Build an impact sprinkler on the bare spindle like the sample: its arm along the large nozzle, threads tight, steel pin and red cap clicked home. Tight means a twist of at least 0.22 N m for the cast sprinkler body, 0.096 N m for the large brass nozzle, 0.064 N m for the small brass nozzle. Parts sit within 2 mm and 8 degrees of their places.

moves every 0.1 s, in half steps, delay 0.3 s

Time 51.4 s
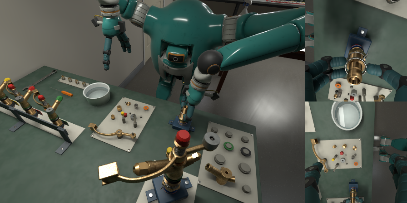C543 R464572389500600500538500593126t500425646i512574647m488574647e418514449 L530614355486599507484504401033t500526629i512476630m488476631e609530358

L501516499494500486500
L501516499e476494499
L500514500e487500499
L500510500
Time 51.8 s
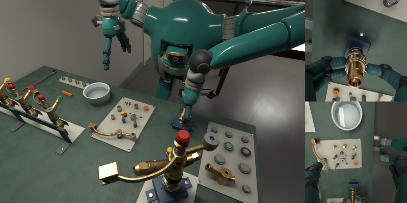C543 R464572389500600500538500593126t500425646i512574647m488574647e418514449 L530616355496600502484502401033t500526629i512476630m488476631e602528357

L500508500
hold
hold
hold
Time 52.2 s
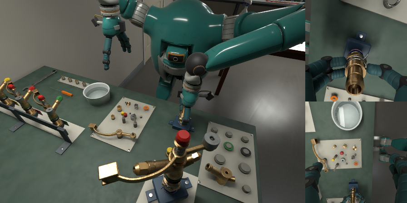C543 R464572390500600500538500593126t500425646i512574647m488574647e418514449 L530618355498600501484501401033t500526629i512476629m488476631e599528357

L501504499t500497499i500502500m500502499
L501502499t500499500i500501500m500501500
Lt500502500i500499500m500498500
Lt500503500i500497500m500497500
Lm500497500
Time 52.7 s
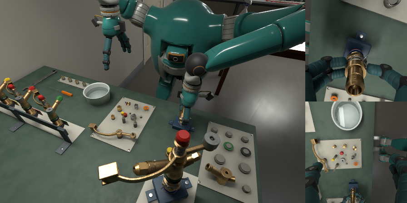C543 R464572390500600500538500593126t500425646i512574647m488574647e418514449 L530618355498600502484501401033t500526629i512476629m488476631e599528357

L500498500
L500490500i500499501m500498500
L503484500i500499501
L524486499500496500500i500499501
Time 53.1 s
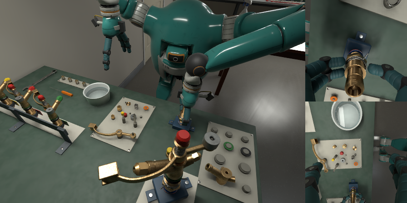C543 R464572389500600500538500593126t500425646i512574647m488574647e418514449 L530619355498600502484501401038t500529629i512474629m488473631e599528357

L549490496499490499500i500499501
L566498482499486499500i500499501
L575508467500482500500
L581516456501480499500e566512518
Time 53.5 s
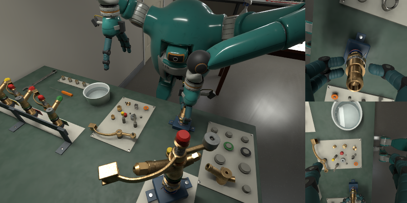C543 R464572389500600500538500593126t500425646i512574647m488574647e418514449 L534616355498600501486501401041t500530629i512473630m488472631e605527358

L582520449500480497500e562512520
L585524443499480499500e558514521
L586526442499480499500
L583526442500480500500
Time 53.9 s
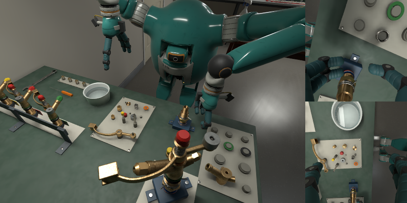C543 R464572389500600500538500593126t500425646i512574647m488574647e418514449 L548617349499600501498501400041t500530629i512472631m488471631e616529361

L579528443500480500500
L573526446499482499500
L568522449499482499500
L558518456499484499500
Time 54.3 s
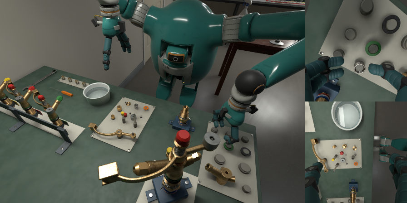C543 R464572389500600500538500593126t500425646i512574647m488574647e418514449 L566623336499600501513501401041t500530629i512472631m488471631e628533365

L547514465499486499500
L527508479
hold
L500500500
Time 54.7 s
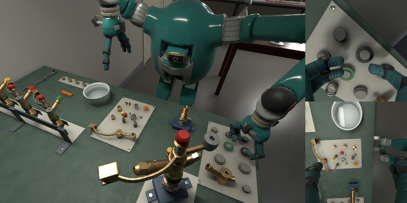C543 R464572389500600500538500593126t500425646i512574647m488574647e418514449 L583628324499600500528500404041t500530629i512472631m488471631e635537368

hold
L500502500
L501514501
L501526501e490500493
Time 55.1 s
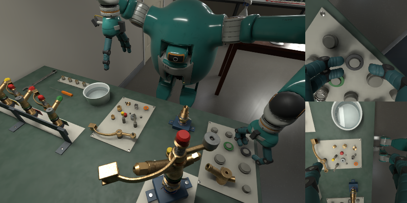C543 R464572389500600500538500593126t500425646i512574647m488574647e418514449 L585629323500600500529500404041t500530629i512472631m488471631e635537368

L500524500
L499512499
L500506500
hold
